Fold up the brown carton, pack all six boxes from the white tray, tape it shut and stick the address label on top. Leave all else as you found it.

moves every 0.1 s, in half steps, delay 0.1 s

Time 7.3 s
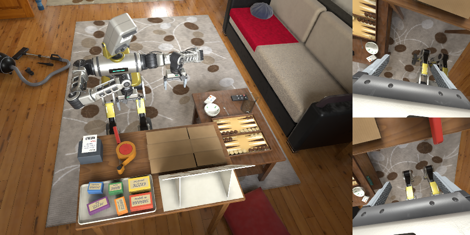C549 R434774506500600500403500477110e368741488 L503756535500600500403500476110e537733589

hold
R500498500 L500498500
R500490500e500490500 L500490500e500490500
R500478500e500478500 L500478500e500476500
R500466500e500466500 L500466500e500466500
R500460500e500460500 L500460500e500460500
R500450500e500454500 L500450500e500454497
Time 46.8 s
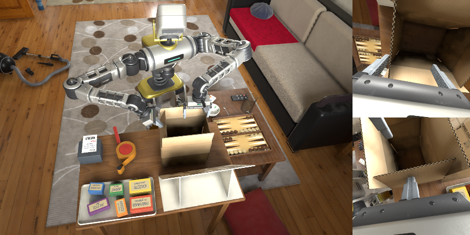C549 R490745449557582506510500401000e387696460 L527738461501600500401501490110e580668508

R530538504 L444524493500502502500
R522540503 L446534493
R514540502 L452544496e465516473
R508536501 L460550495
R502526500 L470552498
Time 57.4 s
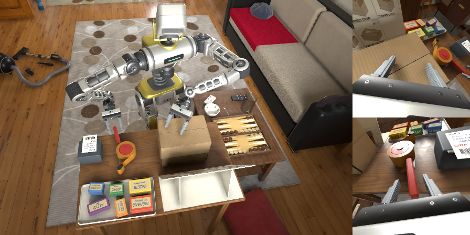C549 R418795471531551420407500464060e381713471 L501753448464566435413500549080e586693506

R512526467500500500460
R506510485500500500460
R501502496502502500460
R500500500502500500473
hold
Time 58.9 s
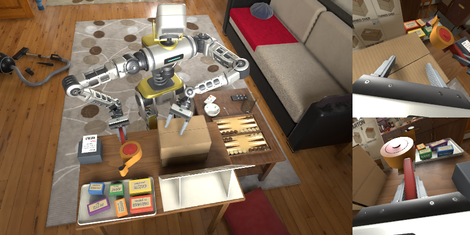C549 R437775443534534412406512469022e379699470 L501753448464566435413500549080e586693506

R577432421487498472500
R578430425491496473500
R580428428493492473500
R583426434495490473500
R585424438497488473500
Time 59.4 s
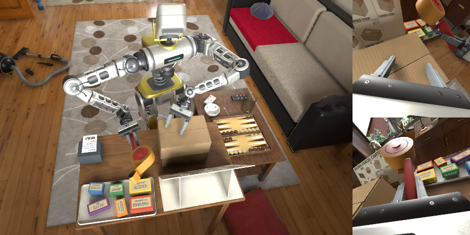C549 R458756423543521412412532464022e380697468 L501753448464566435413500549080e586693506

R588424445499486474500
R591422449503484476500
R594422458505480478500
R595420464507478481500
R598422472510476483500
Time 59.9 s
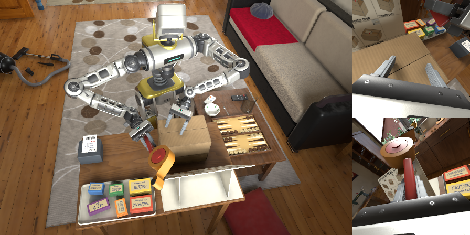C549 R482736410560516421427551455022e384700463 L501753448464566435413500549080e586693506

R601422483514474486500e540512457
R601424495517472492500
R600428507519472496500
R597434517520472501500
R589442526524474505500
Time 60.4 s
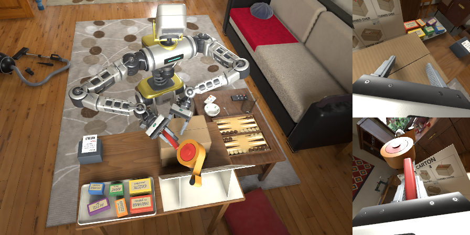C549 R508718409577527443441564451022e396700450 L501753448464566435413500549080e586693506

R585446531525476509500e565464450
R584452539526476514500e575454453 Le495504493
R584454549530474518500e586448457 Le495504493
R579462559535476525500
R570466564537478529500
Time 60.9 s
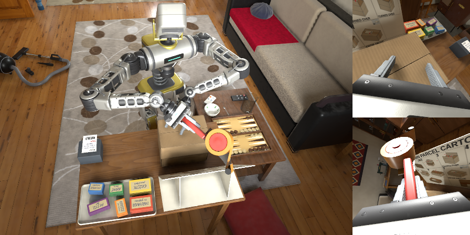C549 R531705420580554474441568457022e419687438 L501753448464566434413500549080e586693506

R562472565534482531500
R556478564534484533500
R548482563534488535500
R544484562534490537500
R538486561533492539500
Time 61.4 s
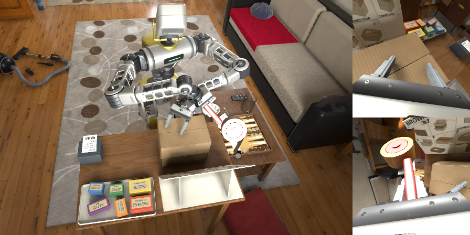C549 R546700438556582510424556469022e450676436 L501753448464566435413500549080e586692506

R534488561533494539500e603470527
R531490556533496539500e602476535
R527490554531498540500e603482546
R525498554531498542500
R522508551529498542500
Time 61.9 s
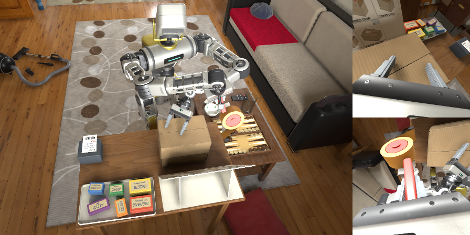C549 R555697455518589541407529479022e480671447 L501753448464566435413500549080e586693506

R513532536520500529500
R502556514510502513500
R494552497
R495530493
R498510498
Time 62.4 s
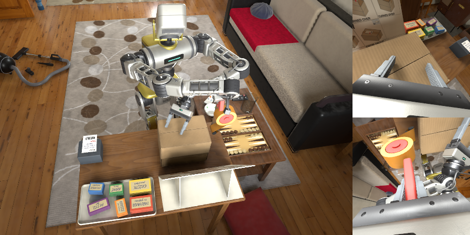C549 R556708462501585553403513481022e487677450 L501753448464566435413500549080e586692506

R500502498
hold
hold
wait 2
R481506493502498500500
R463512489502498502500
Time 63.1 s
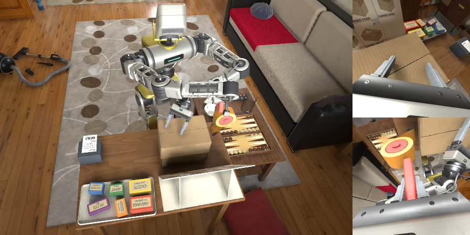C549 R555709462501585553403513481022e486678448 L501753448464566435413500549080e586692506

R461508487e465502473
R471498492e468492482
R478482495
R486466496
R488458496
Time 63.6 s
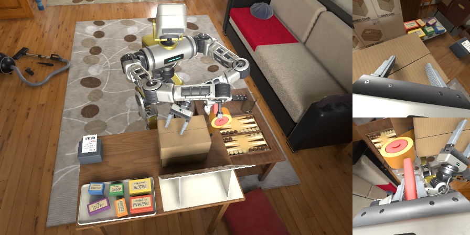C549 R549706460504584554403517481022e478677444 L501753448464566435413500549080e586692506

R488460496
R484466496501500508500
R480474495501498506500
R473484492500498502500
R469492492500500500500
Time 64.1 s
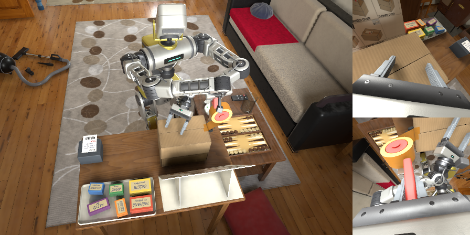C549 R546698460506584554404519480022e476674444 L501753448464566435413500549080e586692506

R463498491500500500500
R463504491500500502500 L502516502
R467506490500500500500 L501500508
R467506490502500498500 L499484520504500499469
R465506491502500498500 L500478546
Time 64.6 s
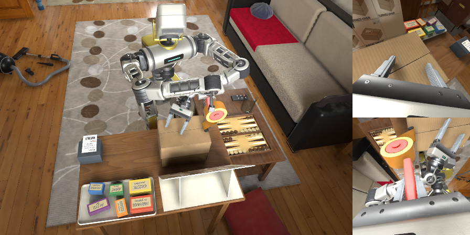C549 R538697458508583555404522481022e465675439 L501752450464568436413500548080e586691506

R463506493500500498500e457504486 L505484571502500498460e520488519
R459508493501500496500e449504487 L509496570500500498481e520498515
R451508490503500494500 L511506552e520510517
R433510485503500490500 L507520527e513522510
R419510484504500486500 L503528508e502522500
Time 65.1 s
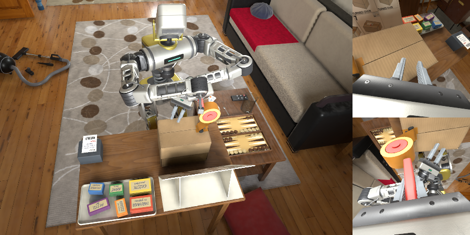C549 R527698456514582556406529481022e449678435 L503750465465568436413500549030e591692511

R406514480504500484500 L500526500
R398516479504498482500 L498520500
R398518479507498481500 L502522500
R406518480506500483500 L502522500
R441512486503500492500
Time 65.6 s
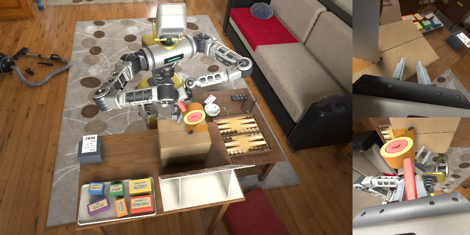C549 R499701450531574559415550483022e418688438 L503753465464566435413500549030e591695511

R478506495
hold
hold
R451514488503500492500
R400524479505500480500
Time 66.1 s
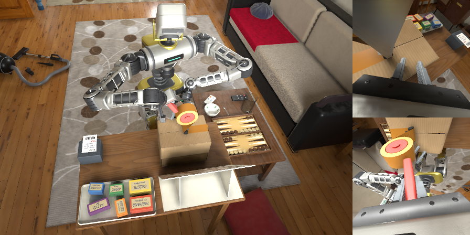C549 R495701450532574560416551482022e412690440 L503753465463566434413500549030e591695511

R372532473505500474500
R374534474505500474500
R380536474505500476500
R384536475505498478500
R390536476505498480500
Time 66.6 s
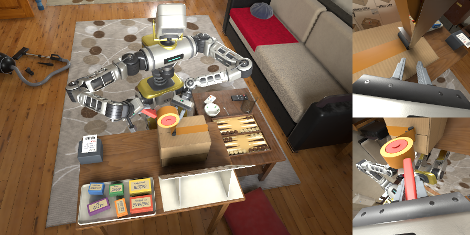C549 R460710443553556564436575487022e385694461 L503753465463566434413500549030e591695511

R402532477504500482500
R422526482504500488500
R443518487501500494500
R461512489
R473508492
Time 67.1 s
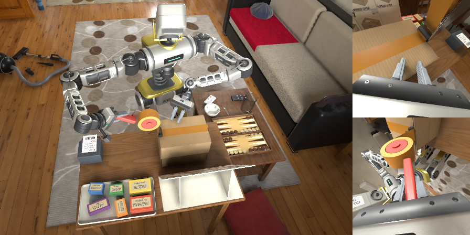C549 R441715440559548565446583489022e379692470 L503753465463566434413500549030e591695511

R493508495
R506512499
R516512500
R522508503
R518516500501500494500
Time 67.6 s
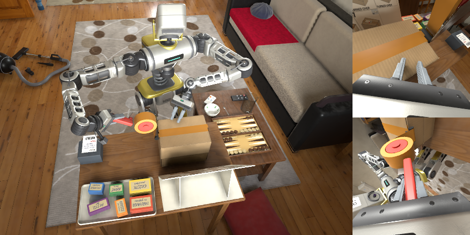C549 R441719439557551565441580488022e380692469 L503753465463566434413500549030e591695511

R512526500
R508534499
R510528501501498490500
R526502503500498502500
R542476505498500514500
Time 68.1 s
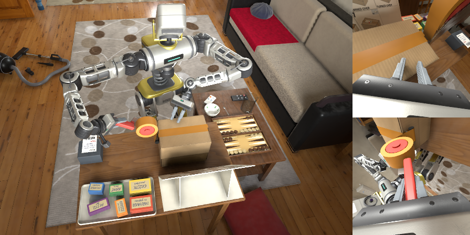C549 R443726440554554564438577487022e380693468 L503753465463566434413500549030e591695511

R547462508495500520500
R545460508495500520500
R545464508497500520500
R542472505498500518500
R528482504499500508500
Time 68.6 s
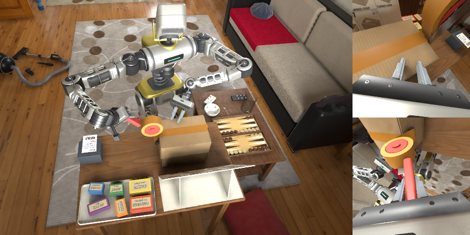C549 R454717442538570560420558484022e386694461 L503753465463566434413500549030e591695511

hold
hold
hold
R474510485495498491500 L519486507504502502504
R448522467485500494500 L537456509499504508521
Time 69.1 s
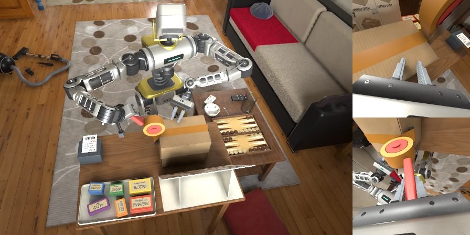C549 R455717442537571560419556483022e386694461 L503753465463566435413500549030e593694513

R452538453469504506500 L563448498484512518500
R474548448456508516500 L590466491475518525518
R487554446451514520500 L610478490473522523500
R483554447449520518500 L612482492476526517519
R472552452452526516500 L608488494479530509500
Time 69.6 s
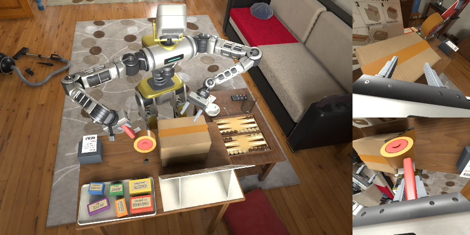C549 R445731427529593523410535473022e381692467 L529743464441545433423495564088e611692545

R467550457456532514500 L608498494481532504512e509460552
R464548463458538511500 L604520493486538498500e499474508
R462544467461540509500 L593548496493544491500e495496477
R457540470463542509500 L568574491500548488500e489532442
R457538474463544509500 L544600490508550487500e481554417
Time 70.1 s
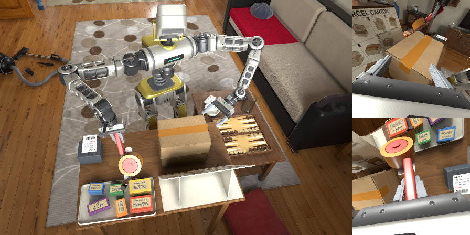C549 R436743418518597481402517494022e374687480 L553749462423541450447505585100e611689546

R454536478464544510500e495490524 L516610484511550489500e465570399
R454534482466544510500 L498606482511544491500e451574397
R458534484462544511500 L492568487509526493500e462548433
R461538491462540515500
R472540498457530519500
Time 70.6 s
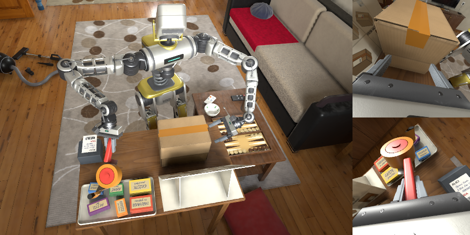C549 R423754412488583445406510534022e373687483 L556772459415550484481500598100e603702526

R481550506455522520500
R495560522457506519500
R505566539459490517500
R512568560464476513500
R515570574472464511500
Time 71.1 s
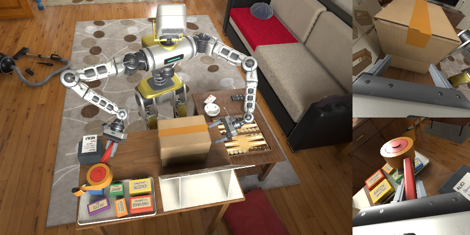C549 R422771421477553418405508531022e379696470 L556772459415550483481500598100e603702527

R513566588481458508500
R508558598489454505500
R503550605496452503500
R494542608501452506500
R488536609507454507500
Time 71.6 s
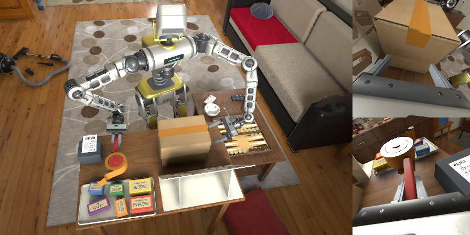C549 R423786445510546412400505491022e382705468 L556772459415550483481500598100e603702527

R480532608511456507500e494512515
R484536581507468507500e499524510
R491544535501486504500e508540503
R502536502
R501516496496500499528
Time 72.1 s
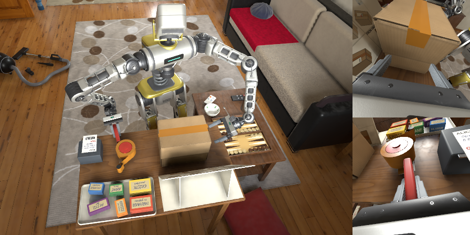C549 R419797465531554422407501464022e382712470 L556772459415550483480500598100e603702527

R500506500498498502500
R500502500
hold
hold
hold
R493464519
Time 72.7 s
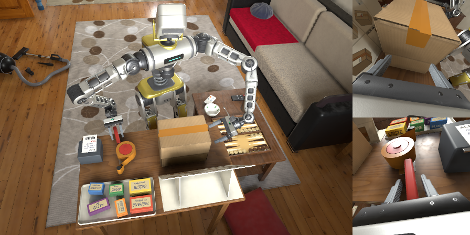C549 R420799465531553421407500463050e382712470 L556772459415550483480500598100e603702527

R494430531500496500508
R524432503501480506500
R561450462503464510515
R583466436502454514500
R588476431504452519511
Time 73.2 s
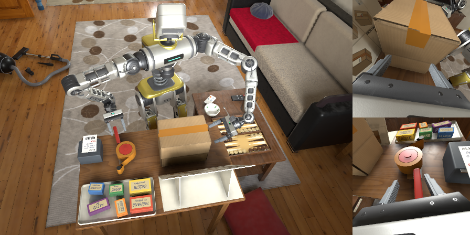C549 R430784461544557430417494444067e378692472 L556772459415550483480500598100e603702527

R585482432505452523500
R578484440507452525514
R571488453509456523500
R563490464509458521508e507490491
R555490477512462514500e512494481
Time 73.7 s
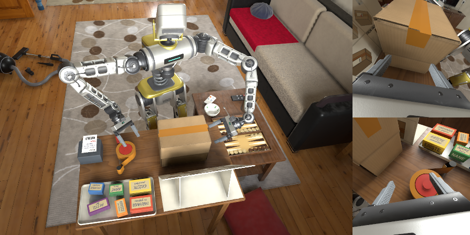C549 R448781447554570453447485417100e378683474 L556772459415550483481500598100e603702527

R546492486513466506500
R540492487512468502500
R544490490511464495500
R552486491510458485500
R552480491509456477500
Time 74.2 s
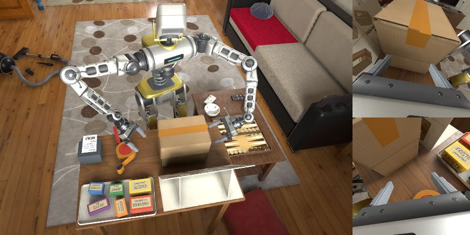C549 R462778443566573485482495402100e381683468 L556772459415550483480500598100e603702527

R547478492508456471500e502540488
R543476495506460469500e496556498
R538478499504466468500
R530482500502474472500
R516490500502484484500
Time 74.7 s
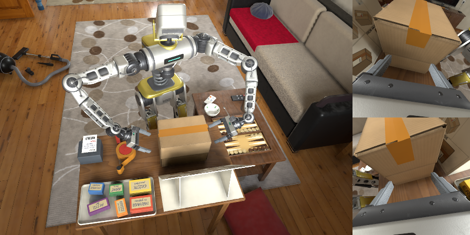C549 R472773442583555512514500401100e381698467 L556772459415550483480500598100e603702527

R508494499501492492500
R504498499500498498500
R500500500
hold
hold
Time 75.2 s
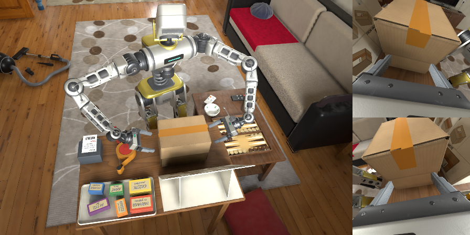C549 R474772442585550517520500402100e381700467 L556772459415550483480500598100e603702527

hold
hold
hold
R500500502
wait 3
R524516503 L478516495
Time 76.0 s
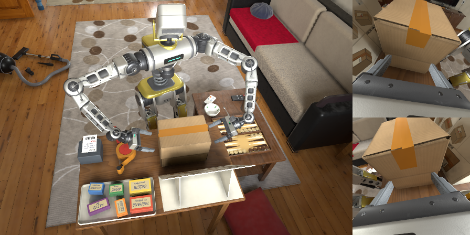C549 R474772443585551517519500402100e381700467 L556772459415550483480500598100e603702527

R545528508 L459530491500502500500
R545522508 L457524490
R531506506500502500500 L471508492
R515500506 L484500498
L486500496
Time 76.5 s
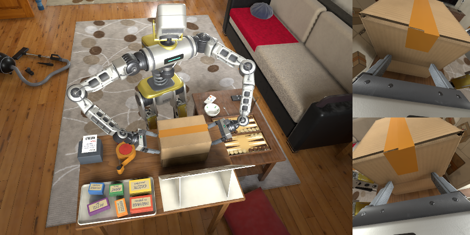C549 R482776443585551515517500402100e383709467 L549776457415551485482500598100e600705523

R511500509
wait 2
R509480509485496490500 L486480496482498500500
R509462509470496482500 L486462496466498498500
R509456509464494479500 L486456496460498497500
R509460509464494479500 L486460496460498497500
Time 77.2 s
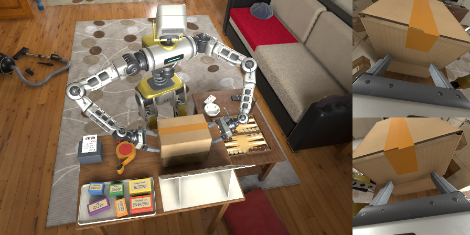C549 R482770443589545507517481403100e381704468 L549770457417549475483519597100e605702530

R509468509462492479500 L486468496458500499500
R509476511462490479500 L486476496458500499500
R507482511462490479500e492518517 L486482498458500497500
R506484513462490479500 L484484498458500497500
R504488513464488481500 L484488498458500499500
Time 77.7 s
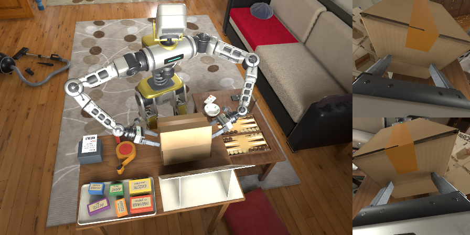C549 R482765443596529498514446417100e379705471 L549765458419541459485554583100e609706541

R507492511464488483500 L486492496458500499500
R507498509462488483500 L486496496460500497500
R507502509462486485500 L486498496460500497500
R507506509462484485500 L486502498458502499500
R507508509460482483500 L486504498458502499500
